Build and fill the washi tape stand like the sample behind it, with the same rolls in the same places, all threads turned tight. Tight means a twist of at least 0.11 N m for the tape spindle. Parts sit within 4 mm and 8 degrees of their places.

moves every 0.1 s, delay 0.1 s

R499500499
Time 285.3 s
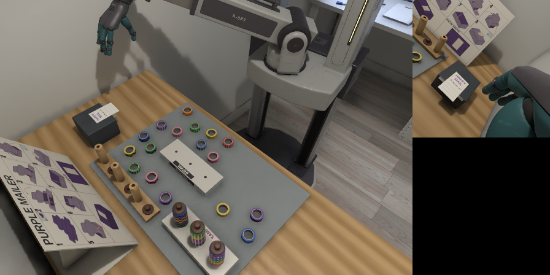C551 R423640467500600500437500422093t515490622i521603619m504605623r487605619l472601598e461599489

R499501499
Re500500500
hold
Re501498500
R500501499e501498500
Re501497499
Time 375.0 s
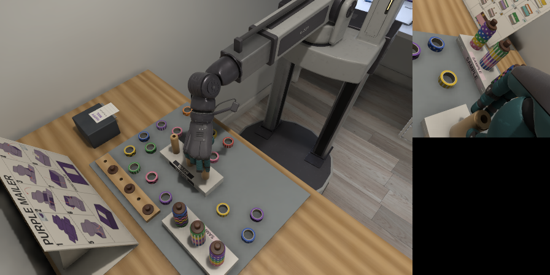C551 R495676367502600501473502404018t515532622i524565623m506565623r492529571l484530561e512625412

R500499500500557502500t501511497r500499496l500500498
R500499500500557502500r500499496l500500498
R499499500501558502500
R499499500501560501500t500510497i499493499m500491497r500500497
R499499499501561501500
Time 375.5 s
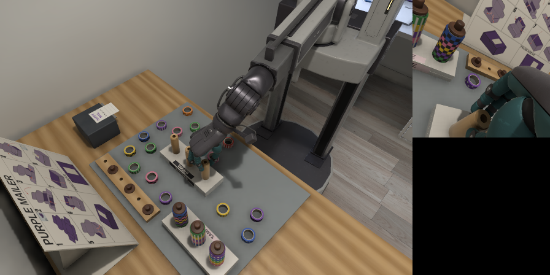C551 R495676367502600500403502474018t515532622i524565623m506565623r492528567l484531557e533625401

R499499499501561501500
R498499500501561501500m500493497r500501497
R498499500501560501500
R499499500501560500500t500512496m500494498
R499499500501559499500
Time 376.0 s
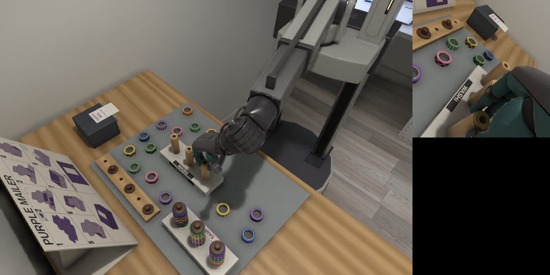C551 R495676367500600499433500574018t515531622i524564623m506564622r492529565l484531556e530625374

R499499500501541499500
R499499501501518499500
hold
R499499501
Rt501511496i499496499m500495498
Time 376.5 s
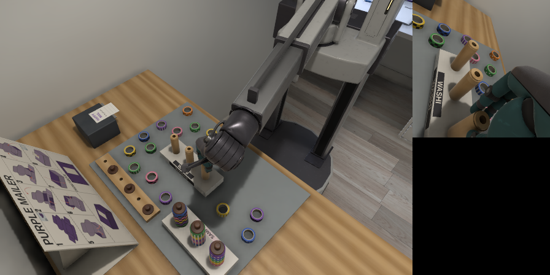C551 R495676367500600500475500597018t514531622i524564623m506564623r492529565l484531556e518626362

R499499501500498500500t501505499i499498500m500498500r500500499
R499499501500497500500t500499500i500501500m500501500r500500501l501500500
R500499501500492500500r499500500l500500499
R500500500500486499500i500501500m500501500r500500499l499500500
R499500500500470499500t500500499i500501500m500501500r500500499l500500501
R499500501499453500500t500498500i500503500m500503500l500500501
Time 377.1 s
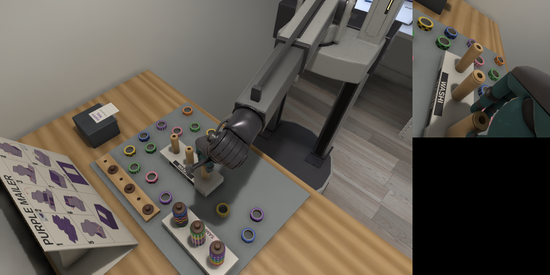C551 R495676367500600501464500593021t514529623i524565623m506565623r492529565l483531556e521625364

R500500501499443500500t500497500m500504500
R501500501499440500500t500497500m500502500
R500500501500439500500t500498500r500500503l500500502
R500500501499439500500t501500500r500501506l500500506
R500500500499439500500l500501510
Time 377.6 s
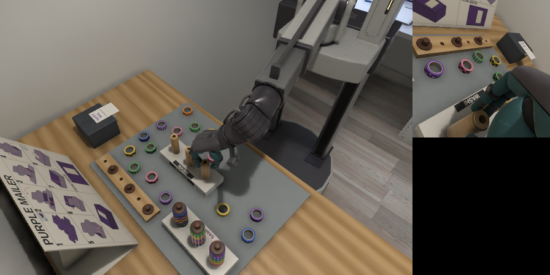C551 R495676367501600501403501524028t514525622i524568623m506568623r492529566l483531557e534625385

R499500501498440500500t501501500i499500500r499502508l499501507
R498500501498441500500r499501503
R498499501498442499500r499501503l500500502
R498499500499442499500r500501503l500501505
R498500500498441499500l500501502
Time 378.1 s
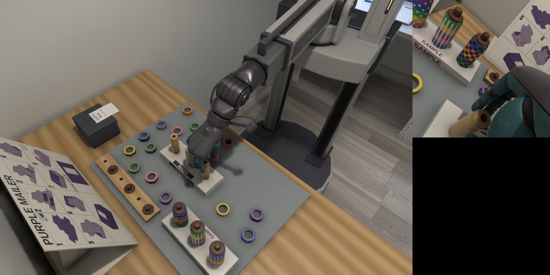C551 R495676367501600502433502426027t515526622i524568623m506568623r491530574l482531565e527625409

R498500500498440499500l500501502
R498499500498440499500l500500502
R498499499499439498500
R498500499500439498500
R498500499500439498500
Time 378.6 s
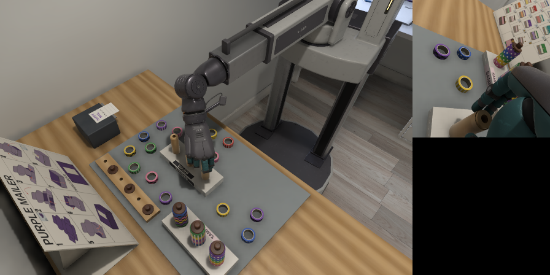C551 R495676367499600501532501405027t515526622i523568623m506568623r491531577l482532569e501625409

R499499499500440498500
R499499499500440498500
R499499499500440498500
R499499499501457498500
R499499499501481499500l500501501
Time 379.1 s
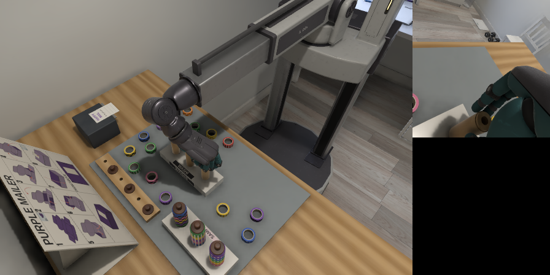C551 R495676367500600499599500484027t515526622i523568623m506568623r491531578l482532570e484625386

hold
hold
R500500500501501500500t500502500i500497500m500498500
R500501500500503500500t500505500i500494500m500495500
R499500500500504500500t500506500i500493499m500494500
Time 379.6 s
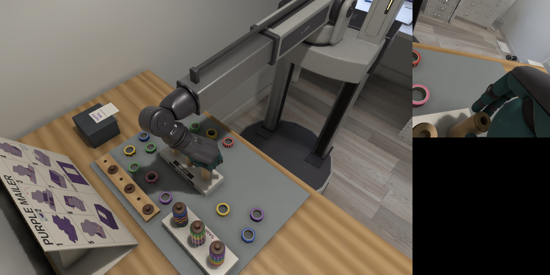C551 R495676367500600500600500500026t515527622i523568623m506568623r491531578l481533570e484625381

R499500500500504500500t500506500m500494500
R499500500500505500500t501504499i500498500m500497499l501500500
R499500500500510500500t501509496i499496499m500495497r500499497l501499498
R499500500500529500500t502513495i499494499m500493496r500499496l502499496
R499500501500548500500i499493499r500499496
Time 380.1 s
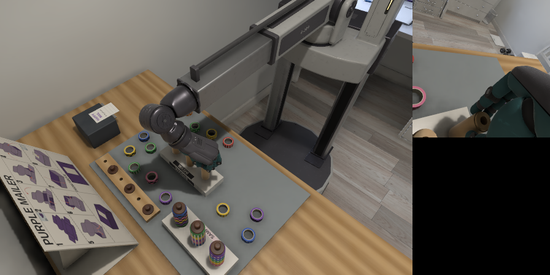C551 R495676367500600500599500489019t515530622i524563623m506565624r492531577l482532570e484626384

R500500501500558500500t502511496r500499496l502500496
R500500501500560500500r500499496l501499496
R500500501500561501500r500499496l501499496
R499500501500561501500r500499496l501499496
R499500501499561502500r500499496l501500496
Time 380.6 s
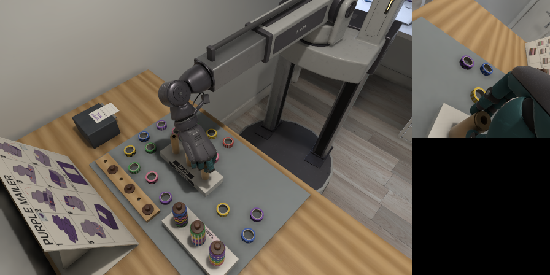C551 R495676367501600502547501412018t515531622i524563623m506565623r492530572l483531563e496625406

R499500501500560502500r500499496
R500499501500559502500r500499496l500500498
R500499501500558502500r500500496l500500498
R500499501500558502500
R500499501500558501500
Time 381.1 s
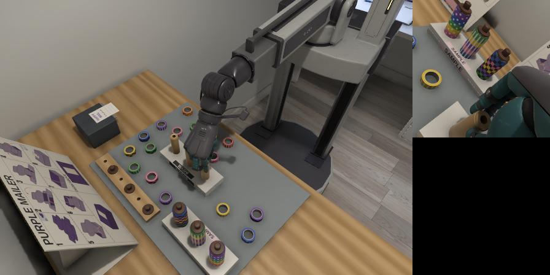C551 R495676367502600501445502416018t515531621i525563623m506565623r492528566l483530558e523625411

R499499501501559501500t501510497r500500497
R499499500501560502500
R499499500501561502500
R499499500501560501500
R499499500501560500500
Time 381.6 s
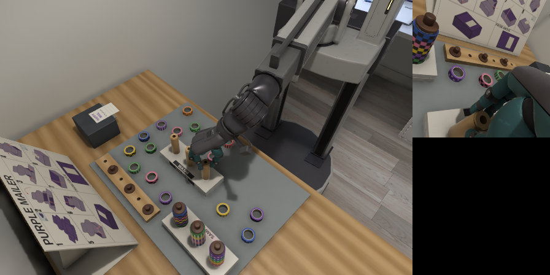C551 R495676367501600499400501507018t516530622i525563623m506564623r492528564l483531557e535625391

R499499500501561500500
R499499500501561500500
R499500500501559500500
R499499500501540499500
R499499500501518499500
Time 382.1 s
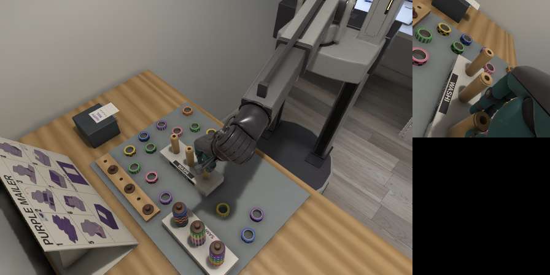C551 R495677367499600499460500592018t516530622i524562623m506564622r492528564l483531557e522626365

hold
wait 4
R500498500
hold
hold
R500498501500498500500t501510497m500495499
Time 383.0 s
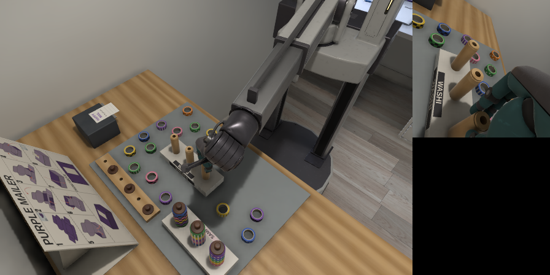C551 R495676367500600500475500597018t515530622i524562623m506564623r492528564l483531557e518626362

R500498501500496500500t500504499i499498500m500498500r500500499
R500498500500491500500t500499500i500501500m500501500r500500499
R500499500500484500500r499500500
R500499501500469500500t500499500m500501499r499500500
R500500501500455499500t500499500i500501500r500500499
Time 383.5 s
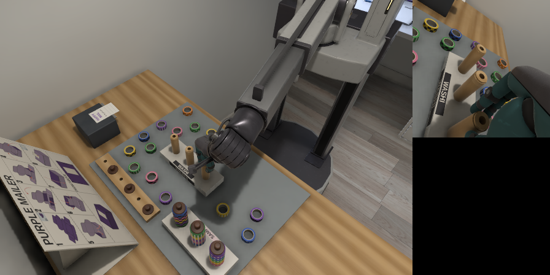C551 R495676367500600500457500590021t515529622i525564623m506565623r492528564l483531557e521625364

R500500501500447499500t500498500i500502500m500502500r500500499
R500500501499446500500t500497500i500503500m500503500
R500500501499445500500t500498500m500502500
R500500501499445500500r500500501l500500501
R499500501499446500500t500501500i500502500r500501506l500500502
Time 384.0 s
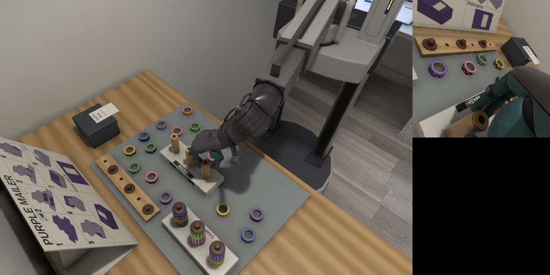C551 R496676367501600501402501518027t515526622i525567623m506568622r492528564l483531557e534625384

R499500501499446500500i499501500l500501508
R499500501498446500500l500500506
R498500501498445499500r499502507l500501507
R498500501498446499500r499501503l500500502
R498500500498450500500r499501503l500501502
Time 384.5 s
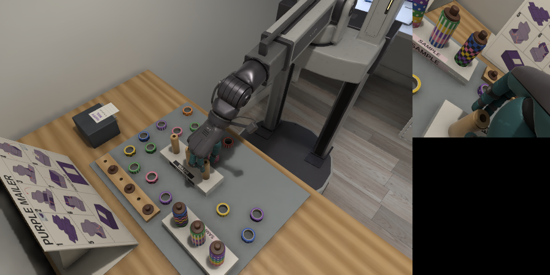C551 R496676367501600502430502429027t515527622i524569623m506568622r492530573l482531565e529625407

R498499500498467500500r500501503l500501502
hold
Rl500501502
R499501500r500500501l500500504
Rl500500504
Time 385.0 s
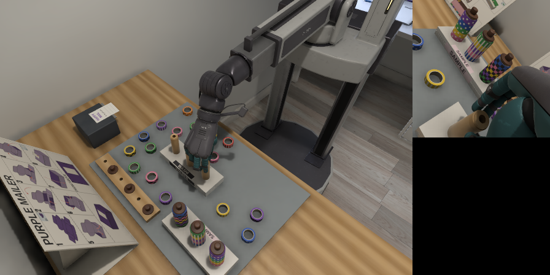C551 R495676367500600500461500408027t515527622i524568623m506568622r492531577l482532567e519625413

Rl500500502
R499501500l500501501
hold
R499501499
Rl500500501
hold
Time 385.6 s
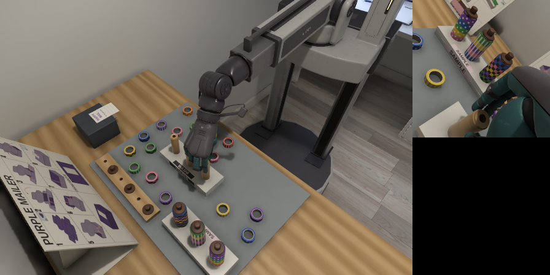C551 R495676367500600500461500408027t515527622i524568623m506568623r492531578l482532570e519625413

hold
R499500500500501500500t500504500i500495500m500497501
R499500500500503500500t500505500i500493500m500496501
R500500500500504500500t500505500i500493499m500495500
R500500499500504500500t500502500i500498500m500494500
R500500499500505500500t500507498i499495499m500496498
